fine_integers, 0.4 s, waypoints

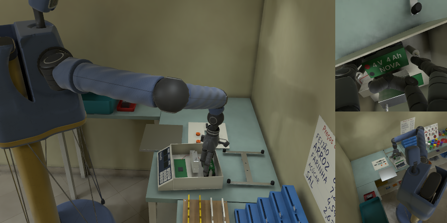R 641 -538 54, -12 1 -99, -76 -65 8, 81, tips 0 -87 177, 15 59 179, -15 -26 119. Base. Camera -79 -1553 1048, 39 78 -49, 89 -45 -1
64068,-53826,5371,28151,-13001,-1747,8114,0,-8700,17694,1517,5888,17860,-1517,-2560,11934,0,0,0

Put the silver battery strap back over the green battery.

63986,-53853,10803,28153,-13004,-1748,8172,0,-8751,17669,1517,5888,17898,-1517,-2568,11911,0,-1,3
